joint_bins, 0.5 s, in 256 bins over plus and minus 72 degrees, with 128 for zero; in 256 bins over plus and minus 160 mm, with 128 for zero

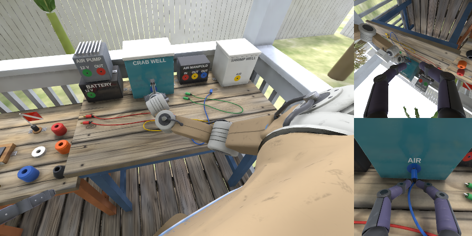R joints 29 16 -34 76 42 -52 112, 606 -378 872, 75 -43 -50, -50 -87 0, 9, tips 0 -12 146, 0 13 146. L joints 81 54 -67 145 -55 -8 65, 314 83 1056, 26 -73 -63, 48 66 -57, 27, tips 0 22 146, 0 -21 146. Torso joints 511. Base. Head -42 48. Camera 79 -52 1378, 49 -45 -74, -67 -74 0

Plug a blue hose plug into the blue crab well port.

128 128 129 127 127 128 128 0 128 133 126 128 122 125 128 128 128 128 128 128 128 55 128 128 128 128 128 128 128 128 128 128 128 128
